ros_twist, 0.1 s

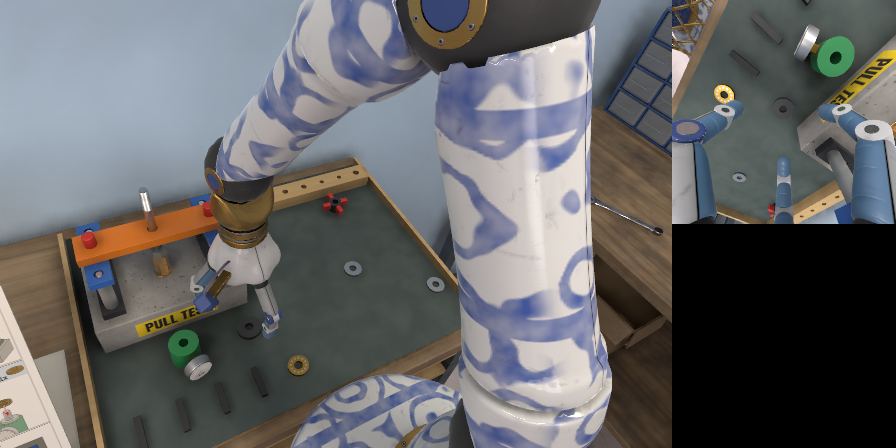R 407 106 873, -1 0 -100, 98 18 -1, 91, tips 0 -58 147, 44 26 147, -44 25 147. Base. Camera 42 229 1453, 56 -40 -73, -47 -88 11

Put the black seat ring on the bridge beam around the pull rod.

twist: {linear: {x: -0.008, y: -0.001, z: -0.056}, angular: {x: 0.00, y: 0.00, z: 0.00}}
gripper: {position: 0.072}
thumb: {thumb_x: 0.000, thumb_y: 0.029, thumb_z: 0.000}
index: {index_x: -0.031, index_y: -0.018, index_z: -0.040}
middle: {middle_x: 0.031, middle_y: -0.018, middle_z: -0.040}
cmd_vel: {linear: {x: 0.000, y: 0.000}, angular: {z: 0.00}}
